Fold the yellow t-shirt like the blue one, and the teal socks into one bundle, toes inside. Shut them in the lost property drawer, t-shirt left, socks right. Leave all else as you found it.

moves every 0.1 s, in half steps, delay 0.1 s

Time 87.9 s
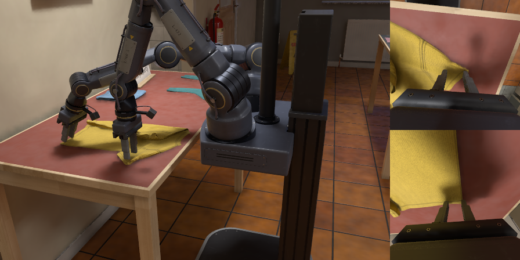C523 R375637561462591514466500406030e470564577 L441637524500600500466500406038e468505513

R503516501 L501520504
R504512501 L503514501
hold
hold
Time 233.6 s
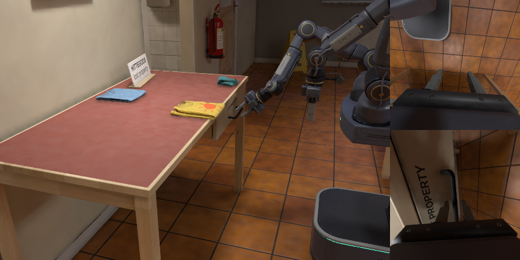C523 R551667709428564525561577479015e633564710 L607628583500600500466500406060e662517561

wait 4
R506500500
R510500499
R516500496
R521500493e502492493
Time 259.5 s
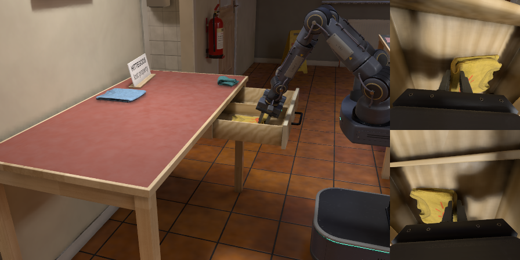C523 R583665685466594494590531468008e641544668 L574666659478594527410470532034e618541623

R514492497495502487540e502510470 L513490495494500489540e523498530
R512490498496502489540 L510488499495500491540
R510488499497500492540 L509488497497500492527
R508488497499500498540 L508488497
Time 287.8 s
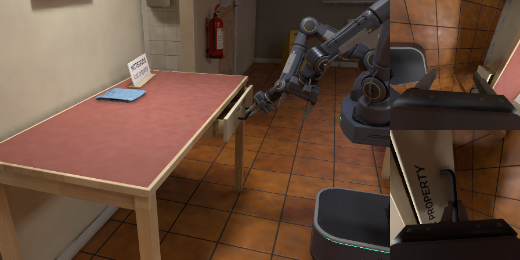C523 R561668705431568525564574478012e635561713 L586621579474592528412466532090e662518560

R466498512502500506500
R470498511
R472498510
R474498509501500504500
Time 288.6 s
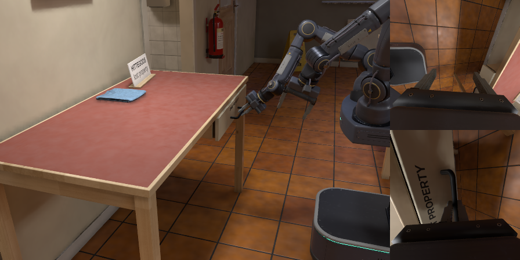C523 R553668708428565526561576479012e633564712 L586621579474592528412466532090e662518560

hold
hold
R492498503
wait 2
R491498503
R487498505
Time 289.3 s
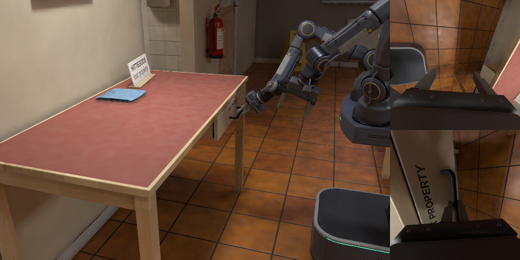C523 R552668709428565526561576479012e633564712 L586621579474592528412466532090e662518560

R487498505
R487498505
R487498505
hold
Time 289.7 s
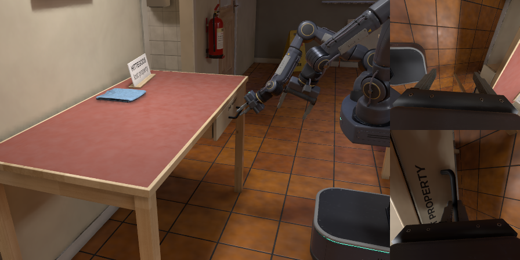C523 R551668709428565526561576479012e633565712 L586621579474592528412466532090e662518560

R489498504
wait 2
R494498502
R498498501499500503524
R500498500
R504496499
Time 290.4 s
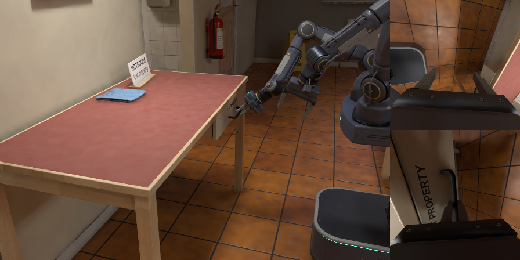C523 R551668709428565525561576479012e633565712 L586621579474592528412466532090e662518560

R513486495
R526476491
R536468489
R540466488500500500507
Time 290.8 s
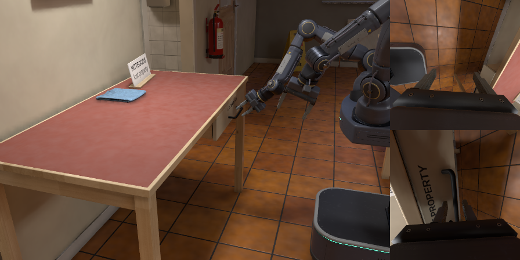C523 R554665708428564525561576478036e636560713 L586621579474592528412466532090e663518560

R543464489
R548460491499500498507
R552456492
R552454492499502498507
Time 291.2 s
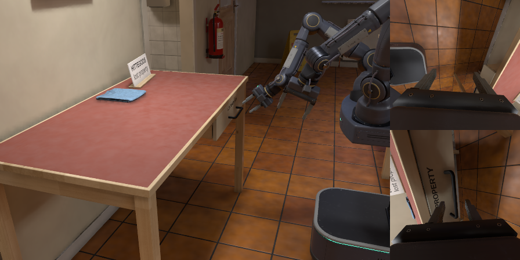C523 R565655705428565525561576478050e642551714 L586621579474592528412466532090e663518560

R554454491499502496500
R558454490499500496506
R561456491499500496500e546446492
R562458495499500496505
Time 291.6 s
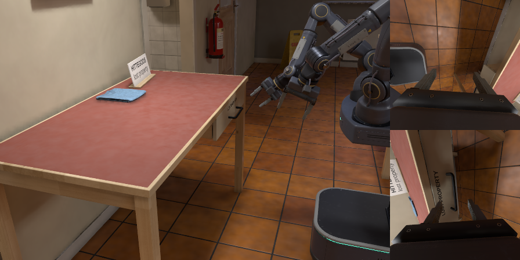C523 R577646703430567525563574477063e651540713 L586621579474592528412466532090e663518560

R563458499498500494500
R563460505498500494504
R565460509500500494500
R565464515498500494505
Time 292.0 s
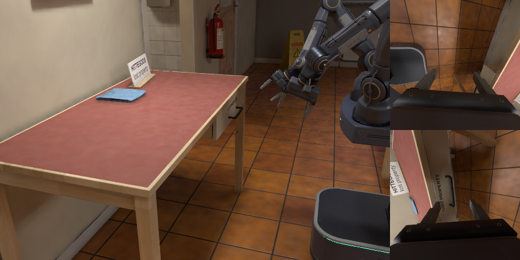C523 R590637704433570524566571476072e664530713 L586621579474592528412466532090e662518560

R564466519498500494500
R566468525498500494504
R564468526498500494500
R564470530498500494504
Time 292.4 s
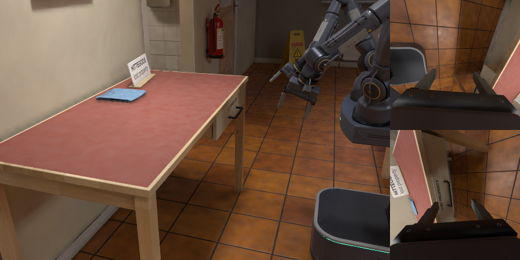C523 R602631708435572523568569476081e680523714 L586621579474592528412466532090e662518560

R560474532
R556478533499500496503
R555480534498500494500
R551480529
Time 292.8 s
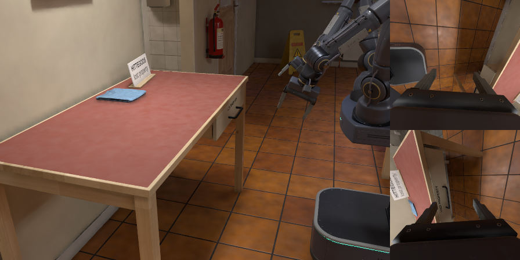C523 R614626714437575522570566475088e697519713 L586621579474592528412466532090e662518561

R545484526499500496500
R538488524
R522492515
R508496506500502500503
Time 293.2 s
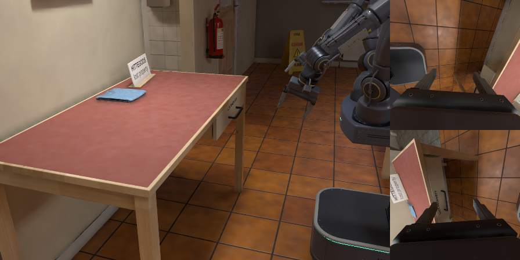C523 R623623720439576521572565474088e708518712 L586621579474592528412466532090e662518561

hold
hold
hold
hold
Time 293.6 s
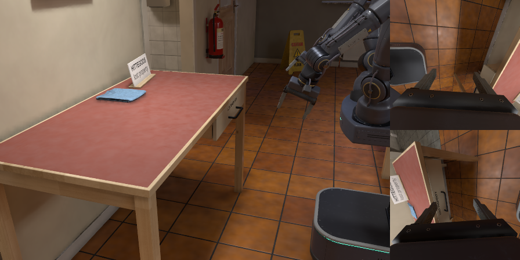C523 R623623720439576522572564474091e708518712 L586621579474592528412466532090e662518561

hold
hold
hold
hold
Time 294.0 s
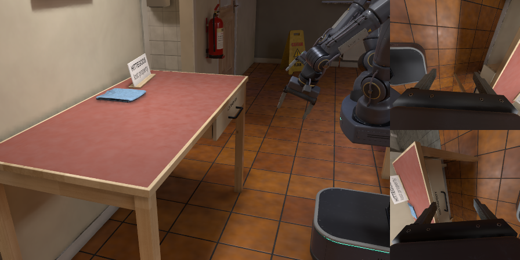C523 R623623720439576522572565474091e708518712 L586621579474592528412466532090e662518561

hold
hold
hold
hold
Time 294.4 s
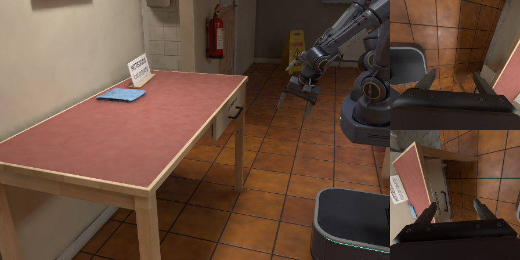C523 R623623720439576522572565474091e708518712 L586621579474592528412466532090e662518561

done
